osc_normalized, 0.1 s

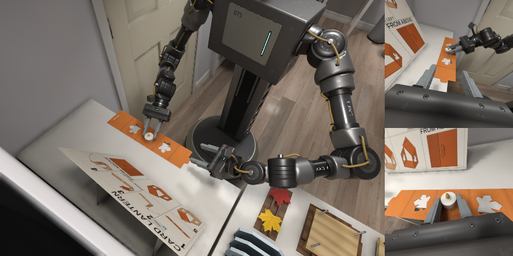R 566 -111 819, 81 35 -47, 40 -92 0, 36. L 536 123 903, 14 -92 -37, -99 -15 0, 60. Base. Camera 875 316 1592, -48 -33 -81, -65 76 7

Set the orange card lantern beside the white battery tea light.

[0.000, 0.001, -0.006, 0.000, 0.000, 0.000, 0.13, 0.000, 0.000, 0.000, 0.000, 0.000, 0.000, -0.09, 0.000, 0.000, 0.000]
